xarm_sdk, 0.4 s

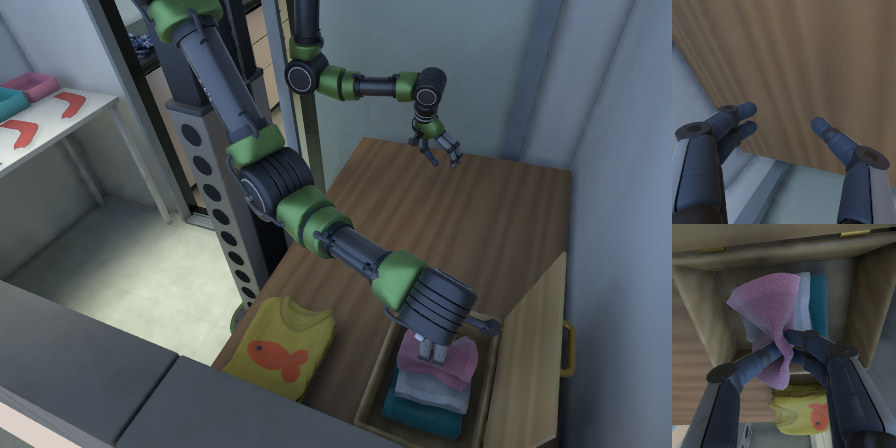R 591 -336 160, 0 2 -100, 10 -100 -2, 0, tips 0 -8 142, 12 8 145, -12 9 145. L 414 273 96, 50 0 -87, -81 34 -47, 60, tips 0 39 145, 12 -38 146, -12 -38 147. Base. Camera 659 -713 813, -39 61 -69, 87 48 -7
right.set_servo_cartesian([591.4, -335.7, 160.1, -179.1, -0.1, 5.6])
right.set_gripper_position(0)
right.move_thumb(0.0, -8.0, 142.0)
right.move_index(11.5, 8.3, 144.8)
right.move_middle(-11.5, 8.7, 144.6)
left.set_servo_cartesian([414.0, 273.2, 95.6, -151.5, 9.9, -107.6])
left.set_gripper_position(404)
left.move_thumb(0.0, 39.1, 145.5)
left.move_index(11.5, -37.8, 146.5)
left.move_middle(-11.5, -37.9, 146.8)
base.move(0.0, 0.0, 0.0)

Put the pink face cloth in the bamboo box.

right.set_servo_cartesian([593.3, -358.4, 133.7, -178.1, 0.1, 5.7])
right.move_thumb(0.0, 9.0, 132.9)
right.move_index(11.5, -5.7, 138.4)
right.move_middle(-11.5, -4.7, 138.5)
left.set_servo_cartesian([413.9, 273.3, 95.6, -151.4, 9.9, -107.6])
left.set_gripper_position(406)
left.move_thumb(0.0, 39.5, 145.5)
left.move_index(11.5, -37.5, 146.5)
left.move_middle(-11.5, -38.2, 146.8)
base.move(-0.1, 0.0, 0.0)
